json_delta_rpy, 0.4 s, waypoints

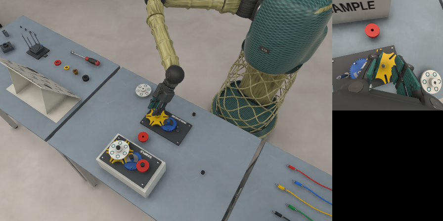R 835 -239 102, 45 -17 -88, -38 -93 -2, 35. Camera 1325 259 1173, -41 -35 -84, -65 76 0

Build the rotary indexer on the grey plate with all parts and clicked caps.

{"arm": {"position": {"x": -37.5, "y": -71.9, "z": 19.2}, "rotation": {"roll": -0.4, "pitch": -0.2, "yaw": -0.6}, "grip": 0.52}}
